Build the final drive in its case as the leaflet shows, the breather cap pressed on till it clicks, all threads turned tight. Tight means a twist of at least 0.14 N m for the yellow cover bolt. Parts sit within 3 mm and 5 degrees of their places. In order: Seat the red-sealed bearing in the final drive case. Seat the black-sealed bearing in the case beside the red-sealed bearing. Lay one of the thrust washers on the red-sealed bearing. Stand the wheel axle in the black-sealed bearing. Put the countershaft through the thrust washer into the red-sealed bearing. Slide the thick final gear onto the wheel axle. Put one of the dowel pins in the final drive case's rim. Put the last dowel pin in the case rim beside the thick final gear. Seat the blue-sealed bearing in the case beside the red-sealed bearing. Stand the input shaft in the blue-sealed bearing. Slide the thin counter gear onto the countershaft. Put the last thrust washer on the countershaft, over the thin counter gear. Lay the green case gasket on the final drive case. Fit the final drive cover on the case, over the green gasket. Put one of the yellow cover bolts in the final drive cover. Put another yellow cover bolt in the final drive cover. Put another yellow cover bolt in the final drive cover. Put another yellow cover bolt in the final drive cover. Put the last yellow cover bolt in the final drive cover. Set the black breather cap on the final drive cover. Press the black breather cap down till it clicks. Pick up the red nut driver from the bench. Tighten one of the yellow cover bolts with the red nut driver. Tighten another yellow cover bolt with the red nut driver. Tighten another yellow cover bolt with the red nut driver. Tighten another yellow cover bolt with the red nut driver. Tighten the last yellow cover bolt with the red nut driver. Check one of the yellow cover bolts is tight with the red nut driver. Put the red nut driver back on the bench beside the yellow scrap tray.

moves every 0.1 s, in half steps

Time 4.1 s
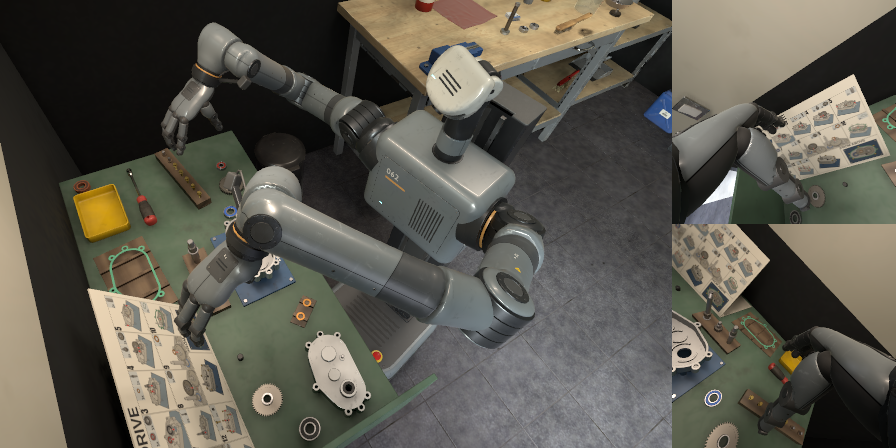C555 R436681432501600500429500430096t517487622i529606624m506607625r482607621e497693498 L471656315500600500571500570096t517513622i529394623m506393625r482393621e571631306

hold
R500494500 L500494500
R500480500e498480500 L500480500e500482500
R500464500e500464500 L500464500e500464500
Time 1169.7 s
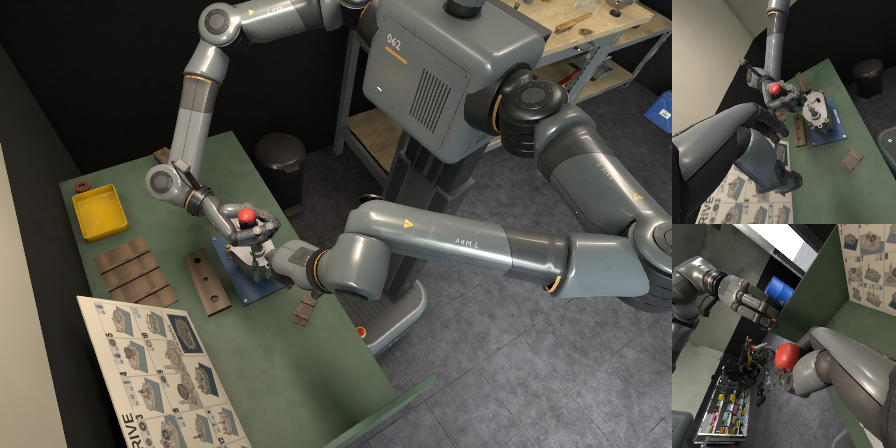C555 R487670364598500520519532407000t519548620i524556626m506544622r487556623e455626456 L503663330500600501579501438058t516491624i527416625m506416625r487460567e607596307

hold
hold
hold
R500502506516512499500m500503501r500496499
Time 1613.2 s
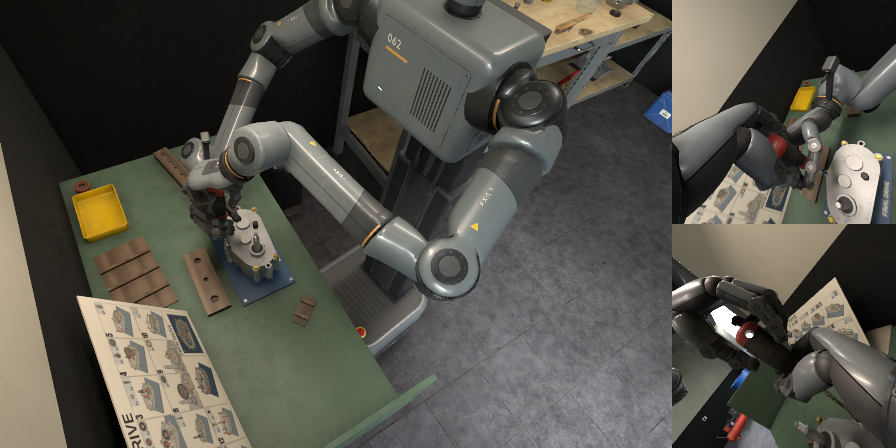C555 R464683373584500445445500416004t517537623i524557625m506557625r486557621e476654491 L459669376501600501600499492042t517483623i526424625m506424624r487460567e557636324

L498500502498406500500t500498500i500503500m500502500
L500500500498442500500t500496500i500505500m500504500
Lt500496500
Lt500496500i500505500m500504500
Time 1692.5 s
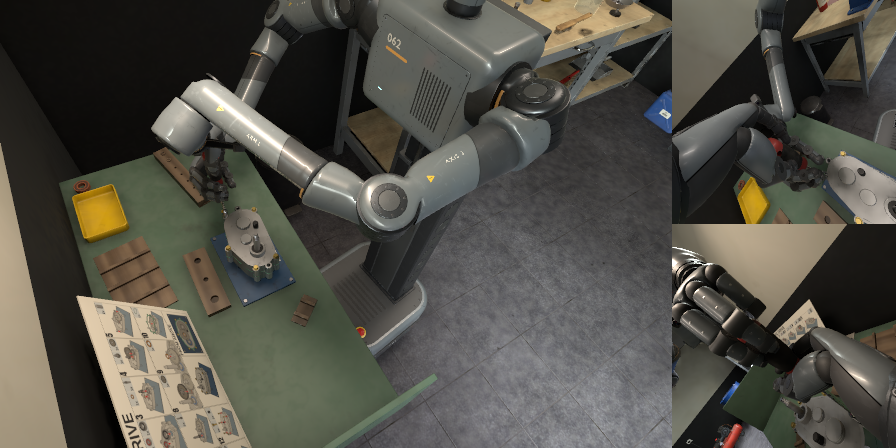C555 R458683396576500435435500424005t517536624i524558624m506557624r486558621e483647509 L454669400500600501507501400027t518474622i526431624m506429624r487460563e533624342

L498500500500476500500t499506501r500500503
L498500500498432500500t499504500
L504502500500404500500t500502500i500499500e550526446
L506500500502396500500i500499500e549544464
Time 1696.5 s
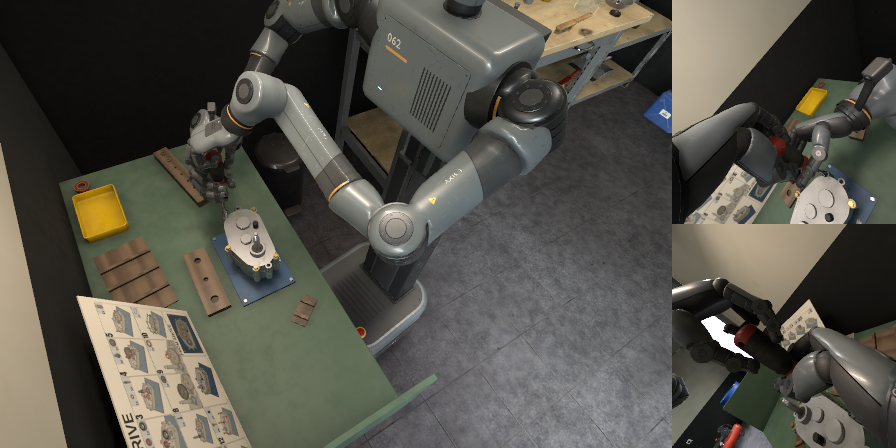C555 R458683396576500435435500424005t517536624i524558624m506557624r486558621e483647509 L454669400501600500599499513028t517476624i526431625m506433625r487460566e542637339

L500500502500548500500t501488497i499507498m500506497
L500500500500590500500t501487497i499507498m500507498r500500497
L500498496502606500500r500500497
L500498494502608500500
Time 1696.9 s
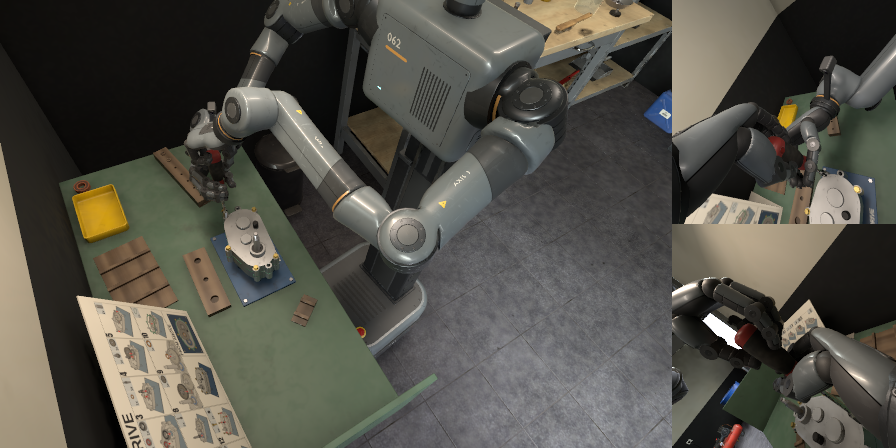C555 R458683396576500435435500424005t517536624i524558624m506557624r486558621e483647509 L454669400501600500591499459026t517475623i525432624m506434624r487460562e544633333

L500498498502606500500r500500497
L498498500502602500500t501490498i500505499m500505498
L498498502502602500500t500496500i500502500m500502500r500499500
L500498502502602500500t500501500i500499500m500499500r500500502
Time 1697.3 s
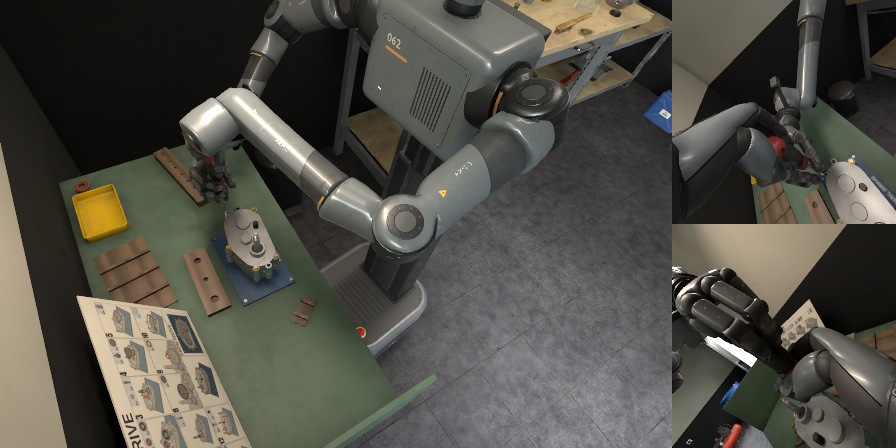C555 R458683396576500435435500424005t517536624i524558624m506557624r486558621e483647509 L454669399500600499537499407026t517476623i525432624m506434624r487460560e538626336

L502498502502568500500t500501500i500499500
L502500500502528498500t500503500i500497500m500497500
L502498498500504498500t500503500i500497500m500497500
Lt500505500i501495500m500493500
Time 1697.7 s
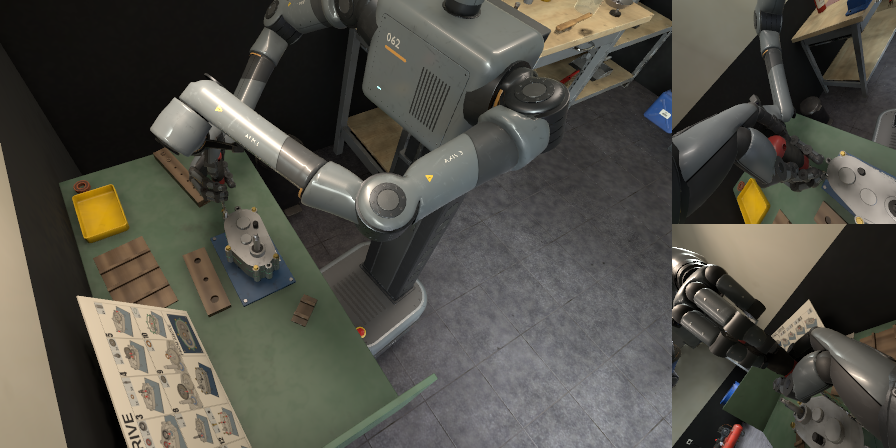C555 R458683396576500435435500424005t517536624i524558624m506557624r486558621e483647509 L454669400500600501506501400030t517478624i526430624m506431624r487460562e533624342

L500500500t500505500i500495500m500492500r500500502
L498500500500496500500t500503500m500495500r500500504
L498502500500462500500
L500502500498420500500r500500503
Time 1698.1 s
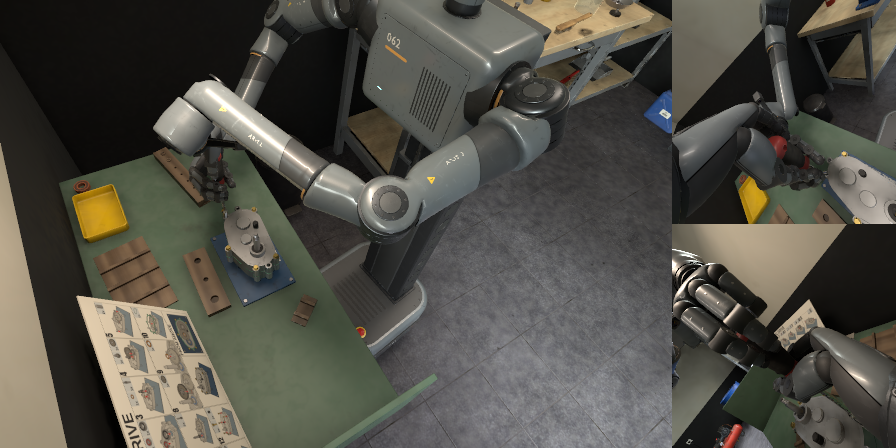C555 R457683396576500435435500424005t517536624i524558624m506557624r486558621e483647509 L453669400500600500519500402040t517482623i526425624m506424624r487460565e535625339

L504500500500400500500e552538452
L506498500502396502500e546550471
L504500502500394502500
L500500504500392500500
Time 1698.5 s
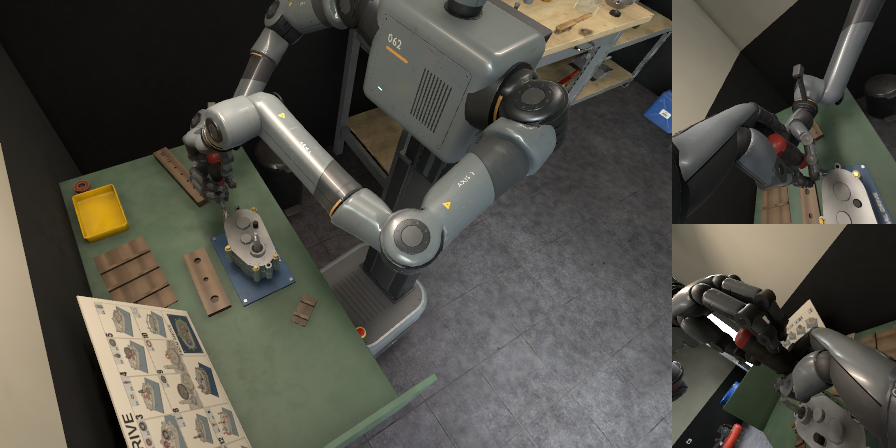C555 R458683396576500435435500424005t517536624i524558624m506557624r486558621e483647509 L454669399501600500582499443040t517482623i526425624m506425624r487460566e544632333

L498500504500390500500
L498500502500392502500
L500498502500424504500e479512535
L500498500498466502500
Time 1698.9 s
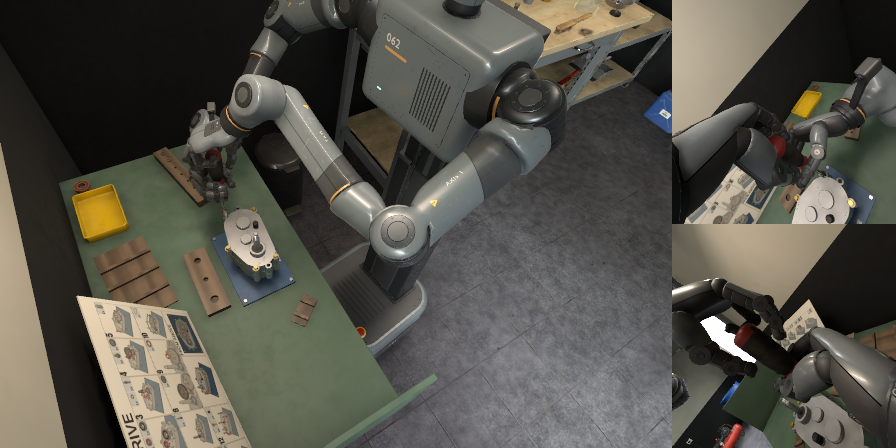C555 R458683396576500435435500424005t517536624i524558624m506557624r486558621e483647509 L454669400500600501599500511040t517482623i526425624m506425624r487460567e542638339

hold
hold
hold
hold
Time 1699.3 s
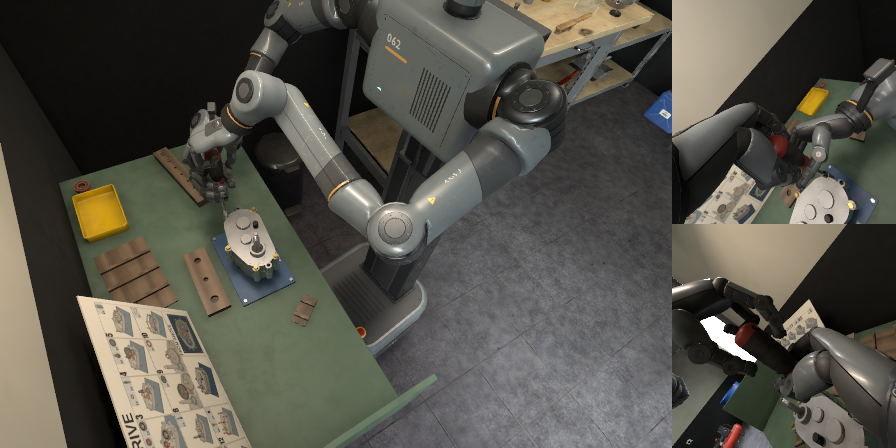C555 R458683396576500435435501424005t517536624i524558624m506557624r486558621e483647509 L454669400500600501599500515040t517482623i526425624m506425624r487460567e541638340

hold
L500500500500518500500
L500500498500532500500t500497500i500502500m500502500
L500500496500526500500t500495500i499507500m500508500
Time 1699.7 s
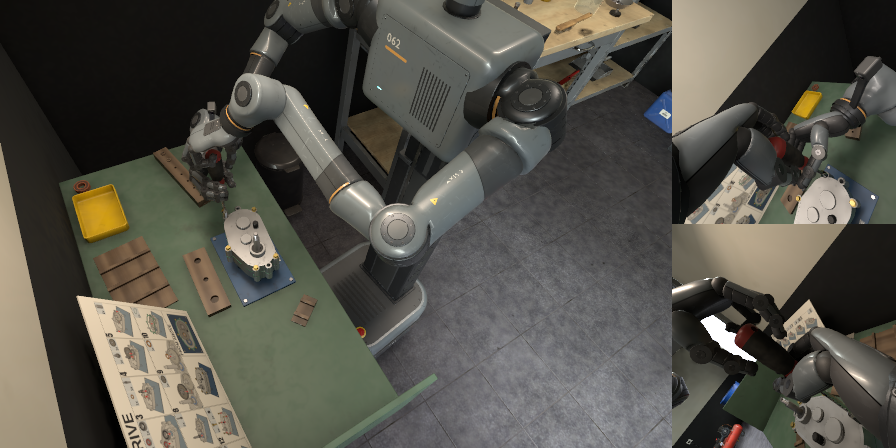C555 R458683396576500435435500424005t517536624i524558624m506557624r486558621e483647509 L453669400500600500600500503040t517481623i526425624m506425624r487460567e542637338

L502500496500512500500i499509500m500510500
L500498500500504500500t500496500i500504500m500505500
L500500502500502500500t500496500i500504500m500504500
L500500500502504500500
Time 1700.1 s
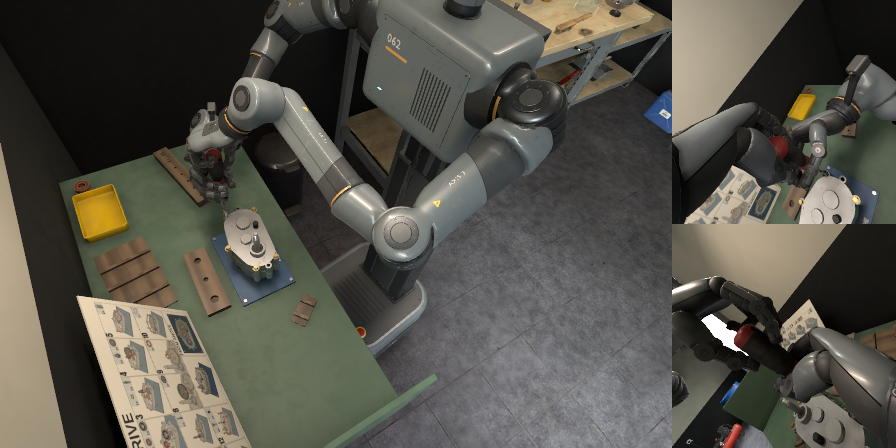C555 R458683396576500435435500424005t517536624i524558624m506557624r486558621e483647509 L453669400500600500600500497027t517476624i525432624m506433625r487460567e543637337

L502500498502510500500t500499500
L502500498500542500500t500496499i500501499m500502499
L500500498500576500500t500491498i500503499m500504498r500500497
L500500498500592500500t501486497i499506499m500506498
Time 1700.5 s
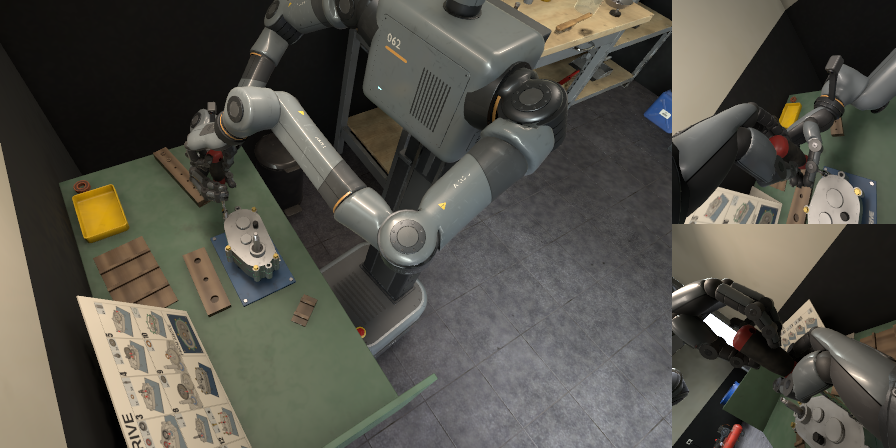C555 R458683396576500435435500424006t517535624i524558624m506557624r486558621e483647509 L454669399500600500594500466024t517474623i525433624m506435624r487460566e545634333

L500500498500596500500i499507499m500506498r500500497
L500500500500596500500t501489497r500500497
L500500500502596498500t500490497i499507498m500506498r500500497
L500500502502598498500t500492498m500505499r500500497
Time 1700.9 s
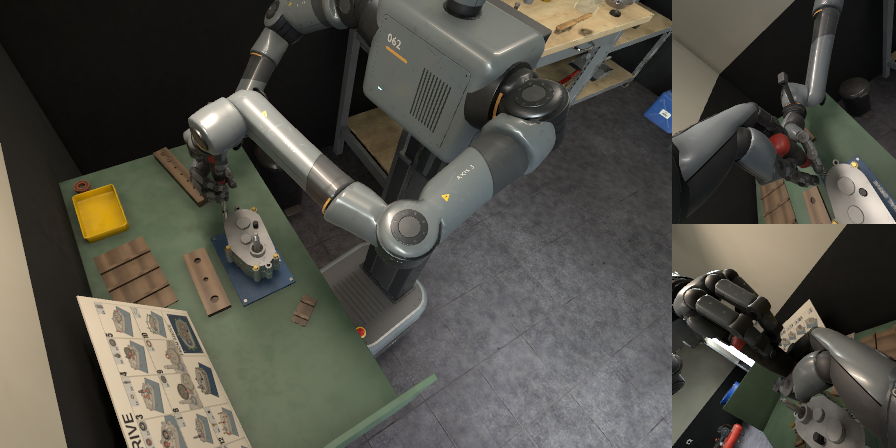C555 R458683396576500435435500424006t517535624i524558624m506557624r486558621e483647509 L454669399500600500548500413018t518470622i525434625m506436624r487460562e540627334

L500500502502590500500i500506499r500500497
L502500502500556500500t501492498m500504499
Rt500502499 L502500500500520500500t501493499i500505499m500503499r500499497
Lt501494499
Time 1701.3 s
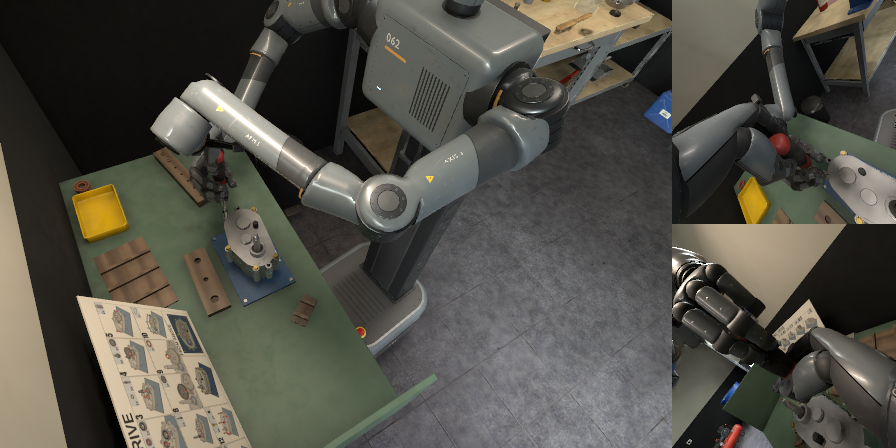C555 R458683396576500435435500424007t517534624i524558624m506557624r486558621e484647509 L453669400500600501507501400020t517472623i525433625m506437624r487460559e534624341

Rt500503499 Lt500495499m500502499
Lt500496499i500504499m500501500r500499500
Rt500503500 L500502500500502500500t500498500i500502500r500500501
Lt500499500i500500499m500499500
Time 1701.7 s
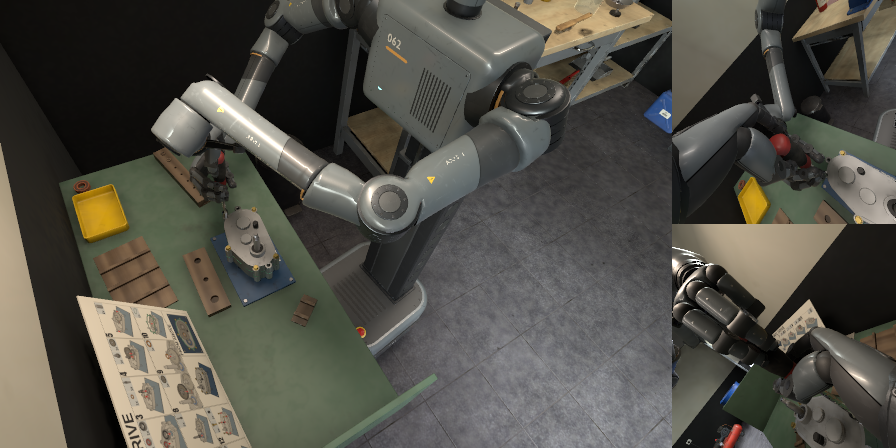C555 R458683396576500435435500424006t517535623i524558624m506557624r486558621e483647509 L454669399500600501507501400023t517474623i525432625m506436624r487458557e534624341

Lt501500500i500499500m500499500
Lt500501500i500498500m500498500
Lt500502500i500498500m500497500
Rt500503499 L500500500500494500500t500505500i500495500m500492500r500501501
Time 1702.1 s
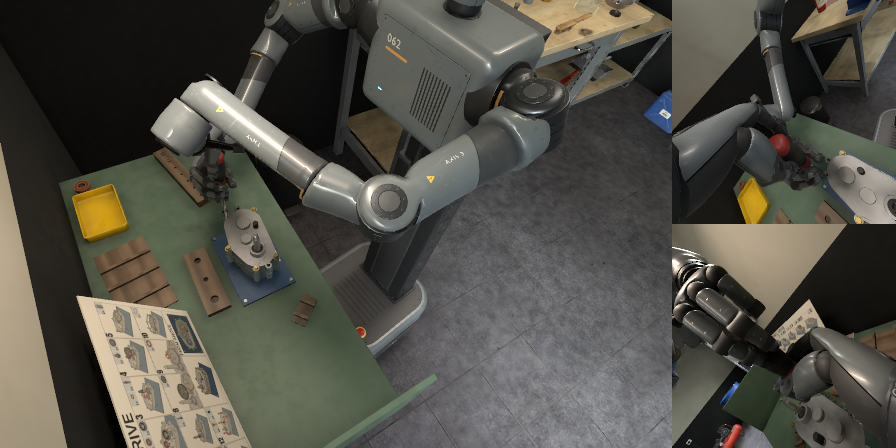C555 R458683396576500435435500424005t517536624i524558624m506557624r486558621e484647509 L454669399500600501506501400027t517476624i526430625m506434624r487459558e533624342

Rt500503499 L500500500498456500500t500508500i501493500m500488500r500501504
L500500498498414500500t500508500i500495500r500501506
Rt500499500 L504500498502398500500t500503500m500496500r500500506e552536452
L504498500502396500500r500500504e544548475
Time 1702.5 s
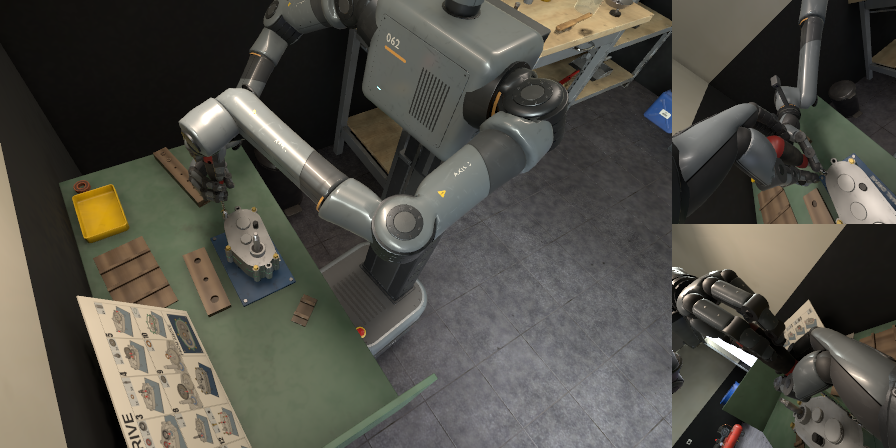C555 R458683396576500435435501424003t517538623i524558624m506557624r486558621e483647509 L454669399501600500555499417043t517484624i526424625m506423625r487460564e541628333

L502498502500394502500r500500503
Rt500499500 L498498504500392502500t500499500m500501500
L498500504500392502500
L498500502500394502500e479524543
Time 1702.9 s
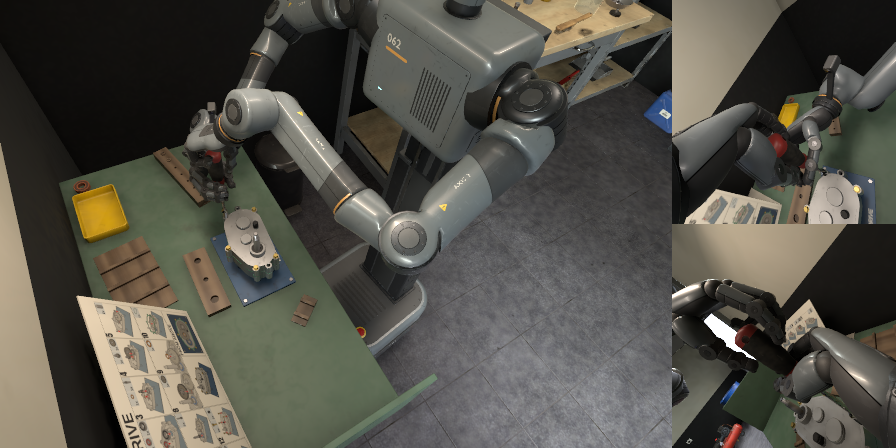C555 R458683396576500435435500424005t517537623i524558624m506557624r486558621e483647509 L454669399501600501598499481041t517482624i526424625m506424624r487460567e544636335

L498498500500426502500
L500498500498470502500e487496513
hold
hold
